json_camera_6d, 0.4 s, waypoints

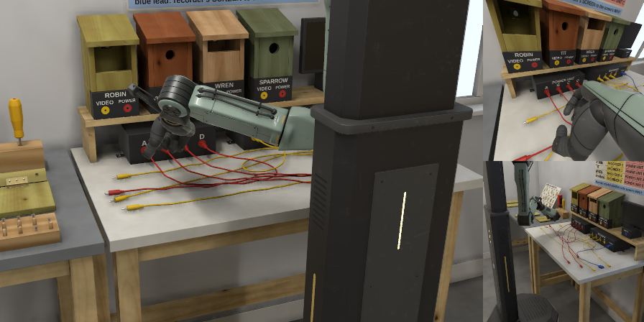R -211 -20 1513, -47 73 49, 37 -34 86, 13, tips 22 34 129, 23 79 131, 7 52 89, -13 48 79. Base. Camera 630, 1 -93 -36
{"arm": {"position": [-0.211, -0.020, 1.513], "rotation": [-0.798, -0.591, 0.115, 0.374, -0.337, 0.864], "gripper": 0.013, "thumb": [0.022, 0.034, 0.129], "index": [0.023, 0.079, 0.131], "middle": [0.007, 0.052, 0.089], "ring": [-0.013, 0.048, 0.079]}, "base": [0.000, 0.000, 0.000]}

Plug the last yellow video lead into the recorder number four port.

{"arm": {"position": [-0.195, 0.022, 1.446], "rotation": [-0.849, -0.467, -0.247, -0.069, -0.365, 0.928], "gripper": 0.013, "thumb": [0.022, 0.034, 0.129], "index": [0.023, 0.079, 0.131], "middle": [0.008, 0.052, 0.089], "ring": [-0.013, 0.048, 0.080]}, "base": [0.000, 0.000, 0.000]}
